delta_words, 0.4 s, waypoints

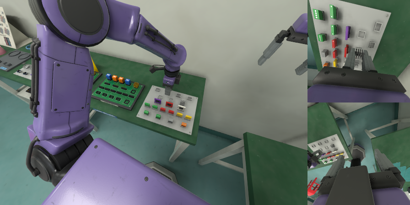R 405 221 304, 0 100 0, 89 0 -46, 94. L 80 461 404, 0 100 0, 35 0 94, 24. Camera 542, 0 82 58, 100 0 0

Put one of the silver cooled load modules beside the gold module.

R left 1 away 1 tipaway 0 L left 172 up 4 away 44 tipaway 0 close 24
